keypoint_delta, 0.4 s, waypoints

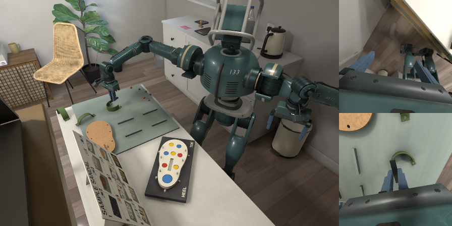R -366 780 1107, -1 100 0, -77 -1 64, 13. L 451 624 636, 0 100 0, -83 0 55, 110. Base. Camera 876, -1 63 77, 100 2 0

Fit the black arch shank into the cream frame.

R592489378499500505502500492 L500500500 B500500500
